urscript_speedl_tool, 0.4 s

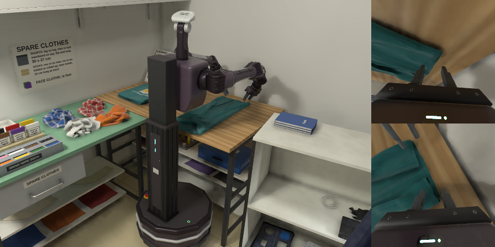R 469 814 2132, -31 86 40, 86 7 51, 42. L 330 816 2247, 45 86 -23, 34 7 94, 42. Base. Camera 1661, 1 43 90, 100 -2 0

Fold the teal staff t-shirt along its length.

speedl(in_tool([-0.007, 0.010, 0.027, 0.00, 0.00, 0.00]), a=5) # right
rq_move(152) # right
speedl(in_tool([0.006, 0.004, 0.026, 0.00, 0.00, 0.00]), a=5) # left
rq_move(151) # left
set_base([0.000, 0.000, 0.000])
